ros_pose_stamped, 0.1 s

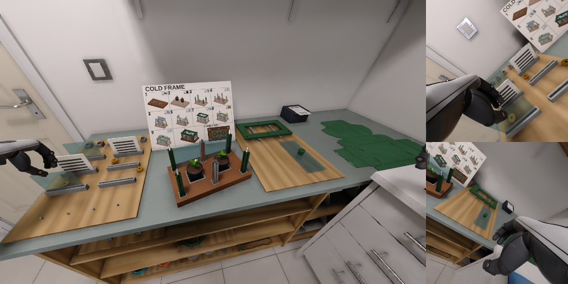R 425 -428 1051, 0 0 -100, 100 6 0, 46, tips 15 16 124, 24 77 125, 6 77 125. L 441 541 947, 9 3 -100, -95 -30 -10, 15, tips 15 -32 125, 23 -62 125, 6 -61 126. Base. Head 6 37. Camera 199 9 1272, 79 8 -61, 10 -99 0
right_pose: {position: {x: 0.4252, y: -0.4275, z: 1.0512}, orientation: {x: 0.684, y: 0.729, z: 0.001, w: 0.001}}
right_gripper: {position: 0.0460}
right_thumb: {thumb_x: 0.0150, thumb_y: 0.0164, thumb_z: 0.1243}
right_index: {index_x: 0.0238, index_y: 0.0773, index_z: 0.1254}
right_middle: {middle_x: 0.0065, middle_y: 0.0775, middle_z: 0.1253}
left_pose: {position: {x: 0.4408, y: 0.5412, z: 0.9471}, orientation: {x: -0.806, y: 0.590, z: -0.030, w: 0.039}}
left_gripper: {position: 0.0149}
left_thumb: {thumb_x: 0.0147, thumb_y: -0.0316, thumb_z: 0.1247}
left_index: {index_x: 0.0234, index_y: -0.0617, index_z: 0.1254}
left_middle: {middle_x: 0.0062, middle_y: -0.0613, middle_z: 0.1255}
base: {forward: 0.0000, left: 0.0000, turn_left: 0.000}
head: {pan: 0.101, tilt: 0.650}

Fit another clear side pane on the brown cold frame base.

right_pose: {position: {x: 0.4251, y: -0.4275, z: 1.0513}, orientation: {x: 0.684, y: 0.729, z: 0.001, w: 0.001}}
right_thumb: {thumb_x: 0.0152, thumb_y: 0.0163, thumb_z: 0.1243}
right_index: {index_x: 0.0237, index_y: 0.0767, index_z: 0.1253}
right_middle: {middle_x: 0.0065, middle_y: 0.0777, middle_z: 0.1253}
left_pose: {position: {x: 0.4408, y: 0.5413, z: 0.9472}, orientation: {x: -0.803, y: 0.594, z: -0.030, w: 0.039}}
left_gripper: {position: 0.0147}
left_thumb: {thumb_x: 0.0147, thumb_y: -0.0318, thumb_z: 0.1247}
left_index: {index_x: 0.0236, index_y: -0.0625, index_z: 0.1255}
left_middle: {middle_x: 0.0062, middle_y: -0.0613, middle_z: 0.1256}
head: {pan: 0.103, tilt: 0.650}
